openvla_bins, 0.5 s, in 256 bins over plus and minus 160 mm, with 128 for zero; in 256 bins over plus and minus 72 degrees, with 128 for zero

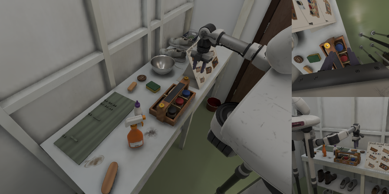R 311 -166 954, 3 71 71, 71 48 -51, 42. Base. Camera 795, -3 -71 -70

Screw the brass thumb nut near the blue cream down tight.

129 128 127 128 128 128 97 128 128 128
